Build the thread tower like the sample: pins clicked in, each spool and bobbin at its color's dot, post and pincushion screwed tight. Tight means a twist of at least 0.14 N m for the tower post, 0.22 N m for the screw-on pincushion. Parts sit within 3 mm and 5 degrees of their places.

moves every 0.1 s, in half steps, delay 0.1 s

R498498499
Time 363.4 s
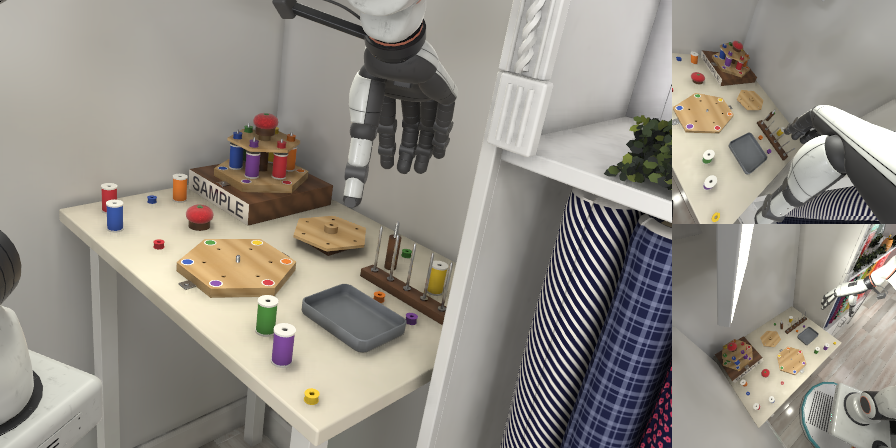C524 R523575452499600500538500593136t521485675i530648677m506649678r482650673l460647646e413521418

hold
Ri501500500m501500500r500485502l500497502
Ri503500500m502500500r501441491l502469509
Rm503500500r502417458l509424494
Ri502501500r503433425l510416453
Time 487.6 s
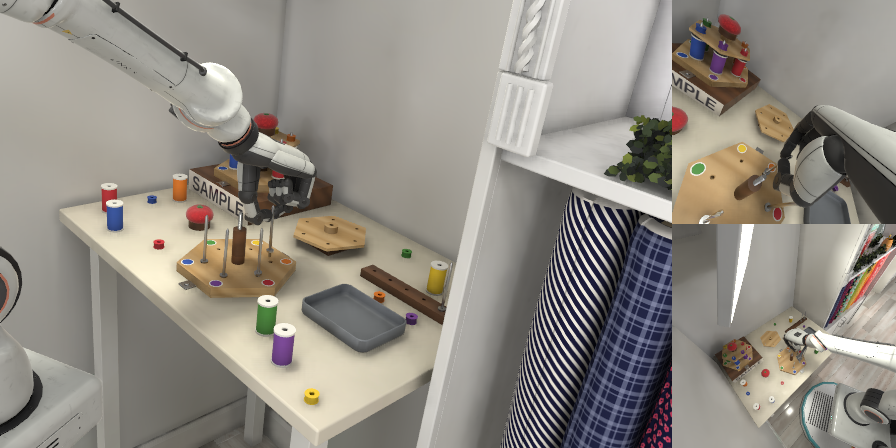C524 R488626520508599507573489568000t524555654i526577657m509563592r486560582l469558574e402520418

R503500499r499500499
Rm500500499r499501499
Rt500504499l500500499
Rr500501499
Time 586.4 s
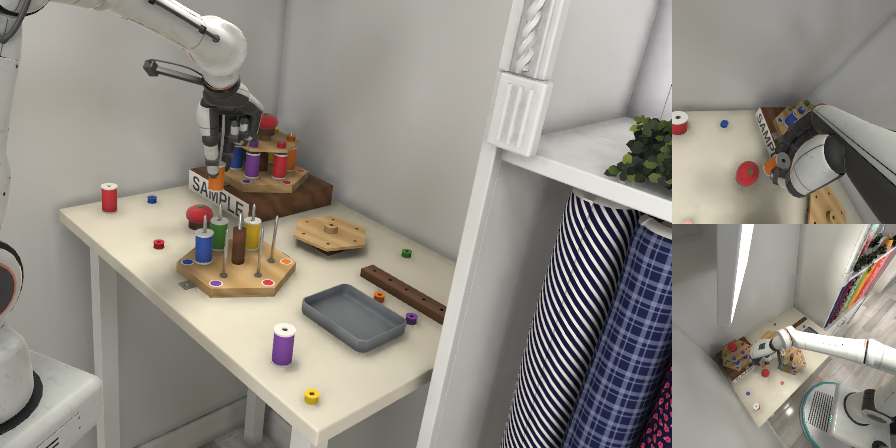C524 R458616560499600502512499599022t522545676i533590677m509588678r486560580l469560572e412522437

R566462418498536499500
R563464422498536499500
R563464422496536499500
R563466424496534499500
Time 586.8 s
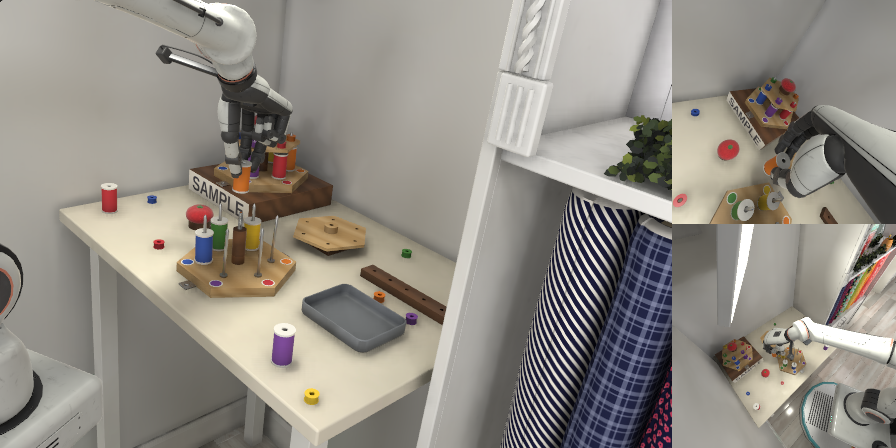C524 R472608543499600502539499592022t522545676i533589677m509588678r485561580l469560572e407520425

R556470430496530499500
R549474438496526499500
R541482450496516499500
R532490460
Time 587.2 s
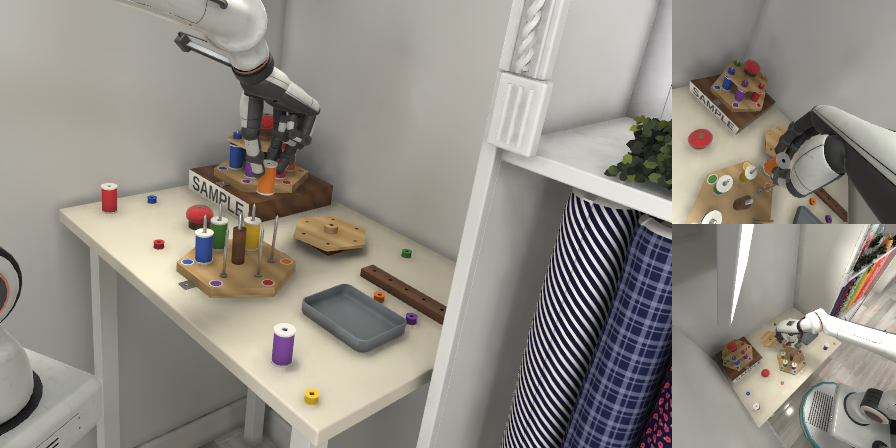C524 R485601526499600501560499580022t522545676i533589677m509588678r485561580l469560572e402520418

R523500474
R513506485
R504508493
hold
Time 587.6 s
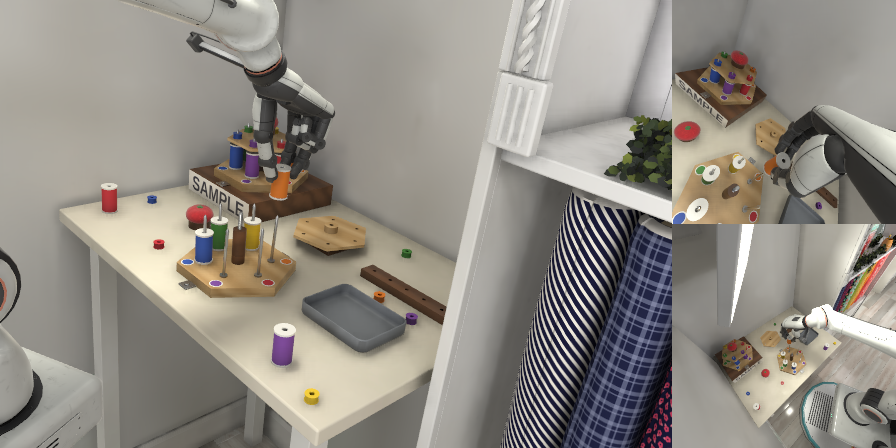C524 R490601522499600500561500579022t522545676i533589677m509588678r485561580l469560572e402520418

hold
R500498500
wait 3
R498500499
hold
hold
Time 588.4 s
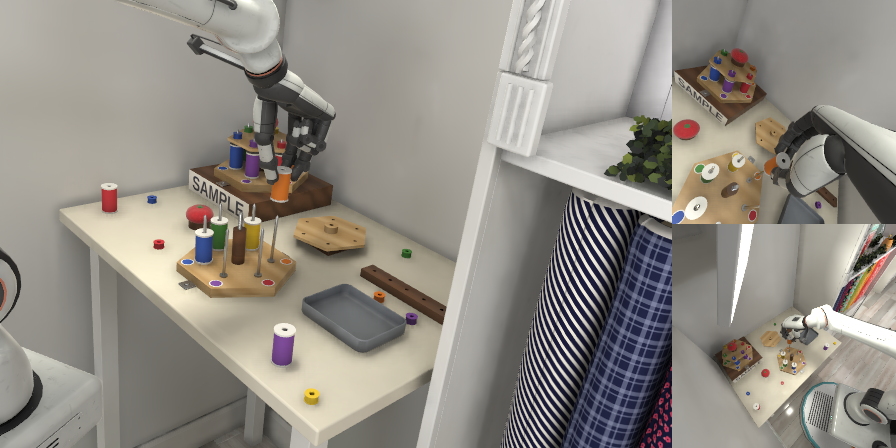C524 R490602521500600500561500579022t522545676i533589677m509588678r485561580l469560572e402520418

hold
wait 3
R499524497499500496500
R499548497500500494500
R496548499
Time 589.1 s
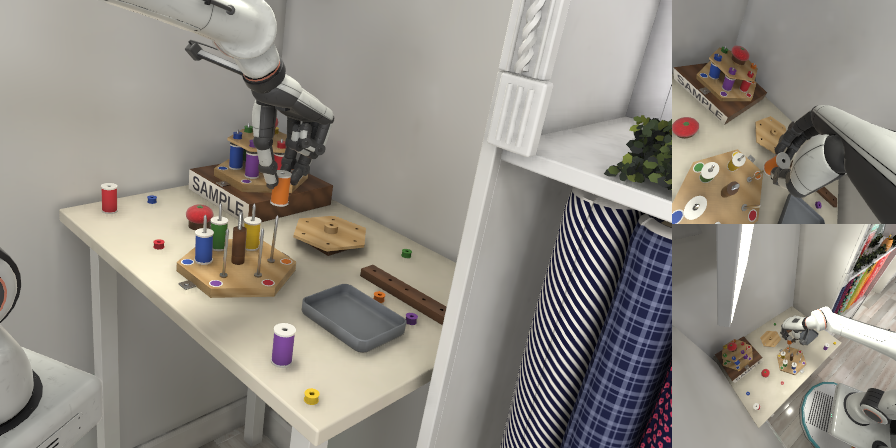C524 R490606521502600499561500579022t522545676i533589677m509588678r485561580l469560572e402520418

R498534499501500498500
R497536497
R493548496
R491560495
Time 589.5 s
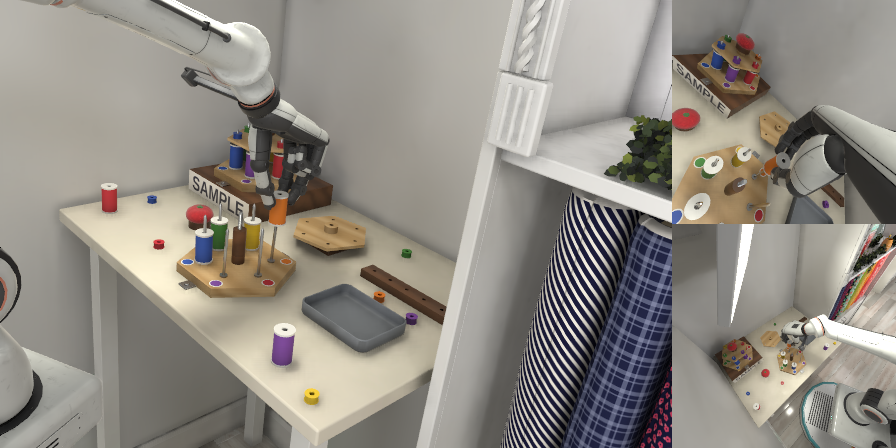C524 R489615521503600499561499579022t522545676i533589677m509588678r485561580l469560572e403520419

R494564494
R496556494
R499546497
R498534499
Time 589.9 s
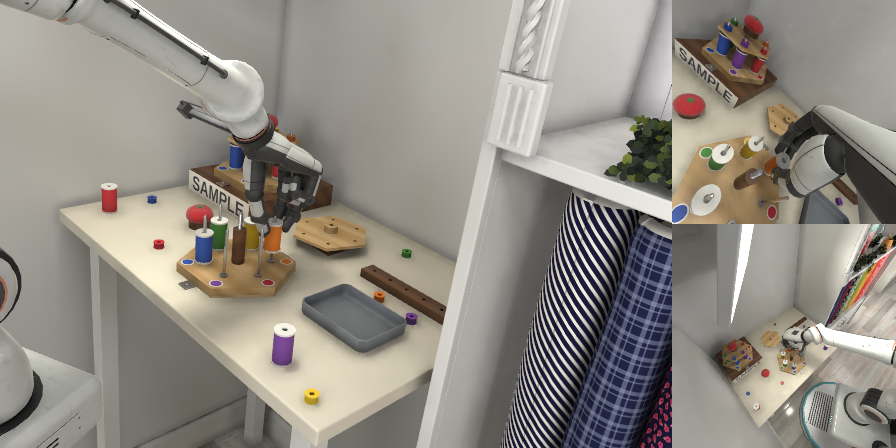C524 R488628520503600499561499580022t522545676i533589677m509588678r485561580l469560572e405520422

R498524499
R499510497
hold
hold
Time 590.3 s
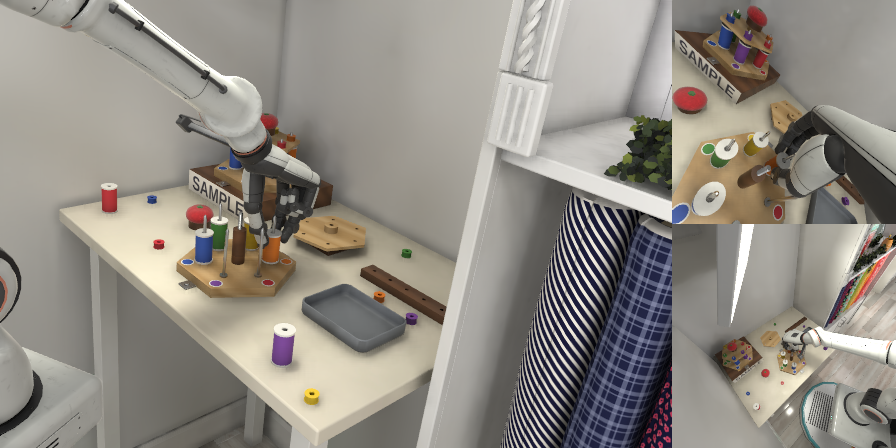C524 R488632520503600500561499580022t522545676i533589677m509588678r485561580l469560572e407520423

hold
Rt500507498i500497499m500496498
R500498500t499500500i500499500m500499500
Rt500499500i500501500m500501500
Rt500499500i500502500m500502500
Rt500499500i500503500m500502500
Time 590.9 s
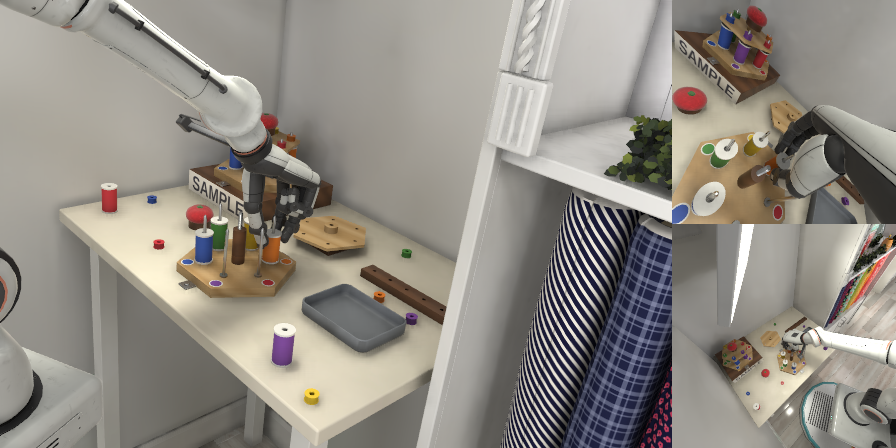C524 R488632520503600500561499580025t521544677i534590677m509589678r485561580l469560572e407520423

Rt500498500i500503500m500503500
Rt500494500i500505500m500506500r500497504l501497503
R501496498t500497500i500501501m500502500r501496505l500498504
R501484498t500493500i500506501m500506500r500498509l501497508
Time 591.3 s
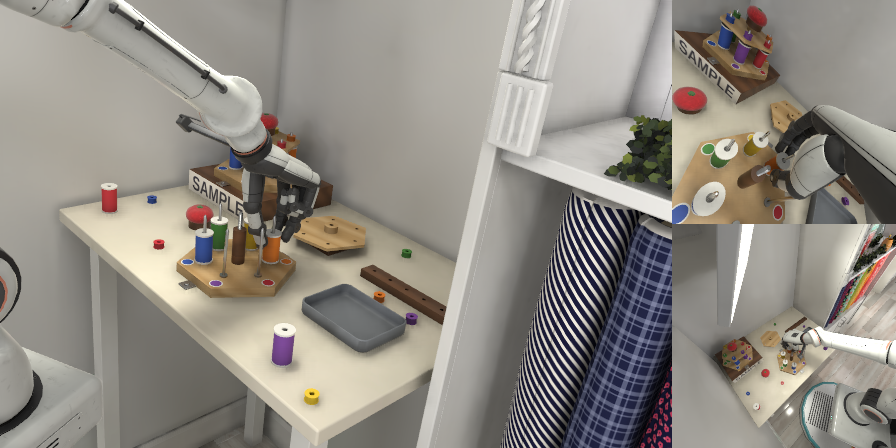C524 R488632520503600500561499580035t521539677i534595677m509595678r486559582l469558574e407520423

R498468499t500491500i500508500m500508500r500499507l500499505
R495446503500496500500i500507500r500500506
R488430505500494500500l501500502
R472420514500492500500r500500503l501500502
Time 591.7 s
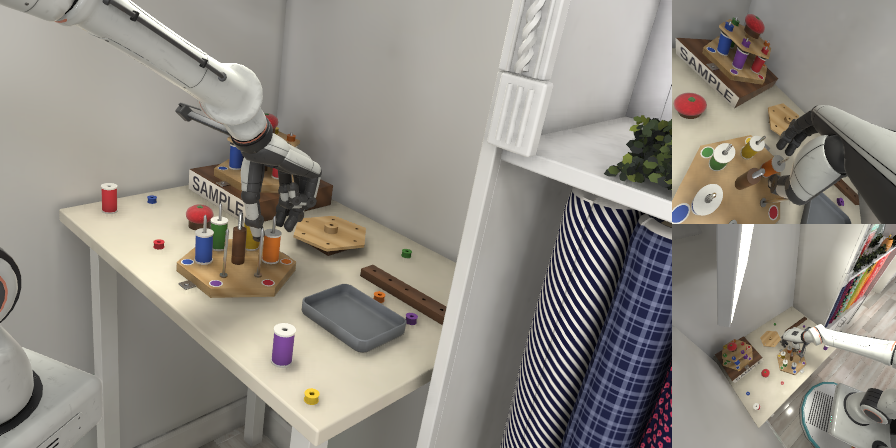C524 R487624521503600500559498581051t521531677i534603678m509603678r486557591l469556580e403520420

R452426526499490502500l501500502
R431446539499488502500r500500502l500500502
R416472544499490502500l500500502
R409498548499490502500
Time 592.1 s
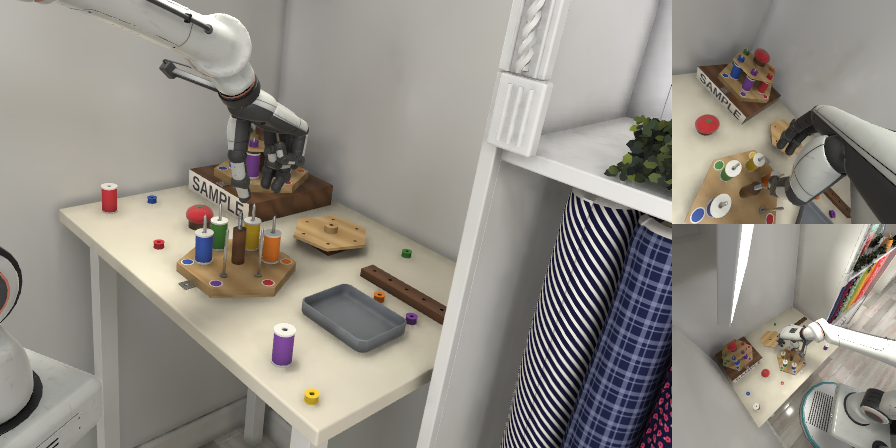C524 R475610527503600500553499585052t521530677i534603678m509603678r486557594l469556583e400520415

R411510549499490502500l501499501
R411516549501490504500
R408516550501488504500
R408516550501488503500
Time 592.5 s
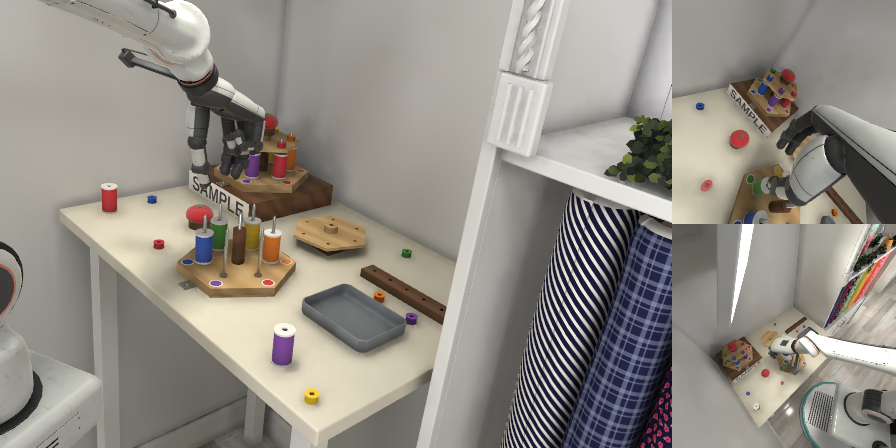C524 R456612538502600499547500588052t521530677i534603678m509603678r486557594l470555584e401520416

R411514549501490503500
R409516548501490503500
R409516548501490503500
R411516549501490504500
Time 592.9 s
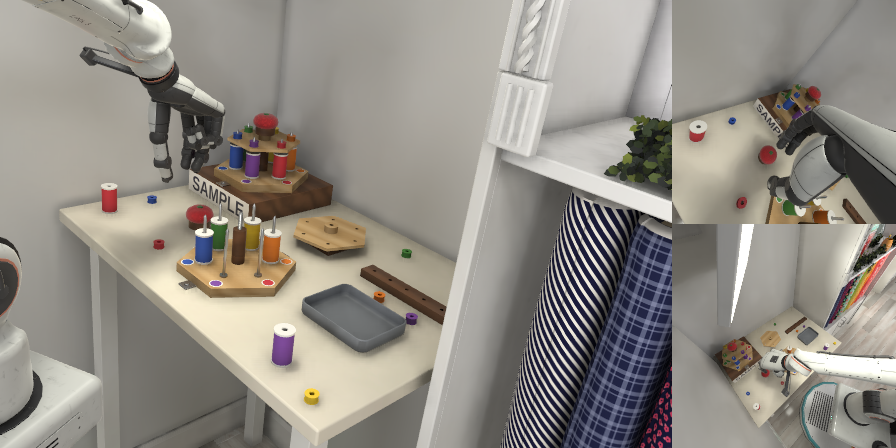C524 R436615549502600499540500592052t521530677i534603678m509603678r486557594l470555584e403520420

R411514549503490505500
R413516548503490503500
R416518544501490503500
R424520539501490503500
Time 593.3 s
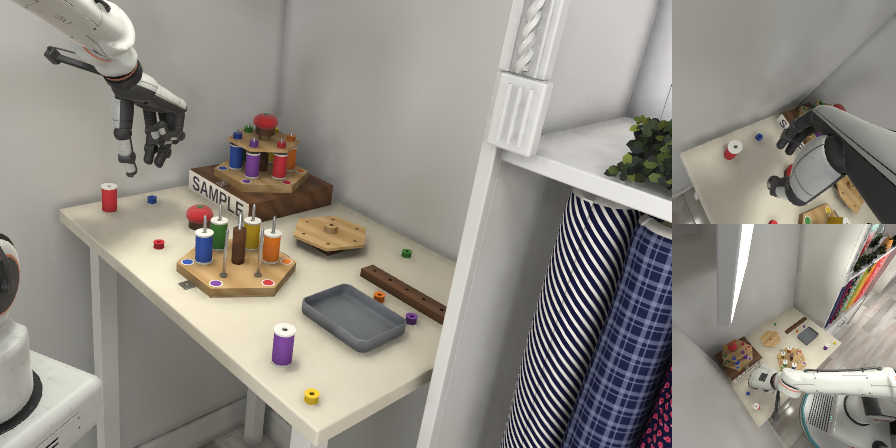C524 R418618558501600500535500594052t521530677i534603678m509603678r486557594l470555584e403520427

R438522535
R452524526501496503500
R465526518501498503500
R480522508
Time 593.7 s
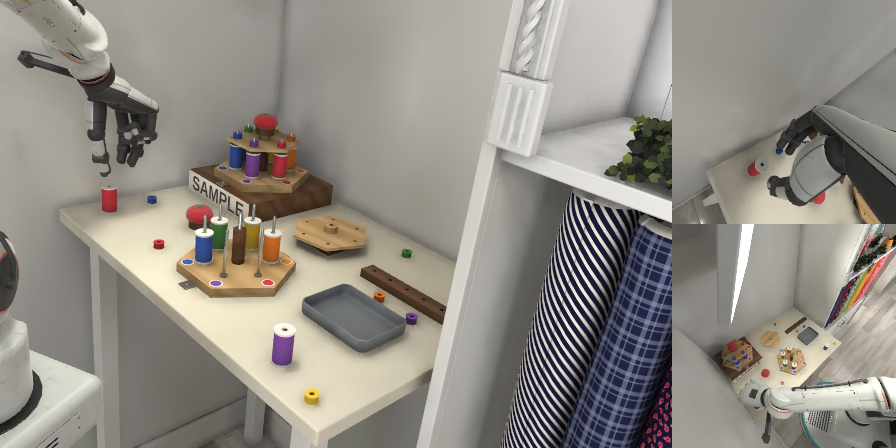C524 R403624566501600499530501596052t521530677i534603678m509603678r486557594l470555584e402522437

R493518502
R499510497
R501504498
hold
